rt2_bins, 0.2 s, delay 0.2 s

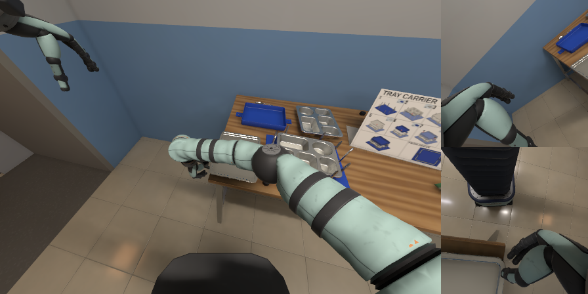R 488 64 54, 47 -60 -64, -39 51 -77, 16, tips 12 25 104, 18 54 105, 3 54 105. L 466 313 469, 0 0 -100, -100 0 0, 81, tips 13 10 103, 18 -89 104, 3 -90 105. Base. Head 0 42. Camera 131 2 607, 67 0 -75, 0 -100 0

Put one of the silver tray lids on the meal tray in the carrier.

0 130 124 120 128 128 128 203 128 128 128 128 128 128 128 128 128 128 128 128 128 128 128 0 128 128 128 128 128 128 128 128 128 128 128 128 128 128
